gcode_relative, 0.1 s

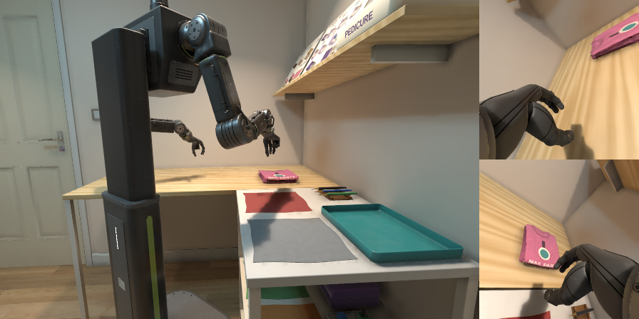R 482 -186 187, 11 2 -99, 98 16 11, 38, tips 13 13 105, 20 62 106, 5 65 105, -8 34 56, -18 32 50. L 458 296 154, 12 -1 -99, -99 10 -12, 39, tips 13 -13 105, 20 -64 106, 5 -65 105, -8 -33 56, -18 -33 50. Base. Camera -462 -757 328, 77 62 -15, 62 -78 -2

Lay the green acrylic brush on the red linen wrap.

T1 G91 G1 X4.3 Y-19.4 Z-8.7 A0.8 B-1.5 C2.1 S24.8
T1 M100 (thumb) 0.0 1.7 0.1
T1 M100 (index) 0.0 -4.5 0.1
T1 M100 (middle) 0.0 3.6 0.0
T2 G91 G1 X2.3 Y0.3 Z-7.8 A-0.1 B-0.9 C-0.6 S34.8
T2 M100 (thumb) 0.0 -2.6 0.1
T2 M100 (middle) 0.0 2.3 0.0
